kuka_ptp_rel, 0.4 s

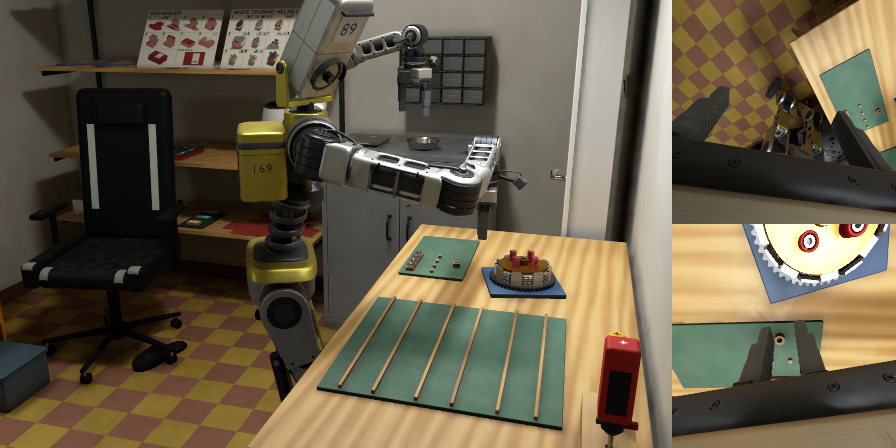R joints 77 28 -77 95 -101 97 -101, 457 -95 109, 0 1 -100, -25 -97 -1, 24. L joints 149 60 -124 99 -61 105 -125, 378 331 351, 0 0 -100, 35 -94 0, 110. Torso joints 468. Base. Camera -76 -1640 640, 11 95 -30, 99 -12 -1

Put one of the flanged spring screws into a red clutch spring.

R: PTP_REL {A1 -0.12, A2 -4.62, A3 -1.84, A4 7.83, A5 -0.04, A6 0.56, A7 -2.89}
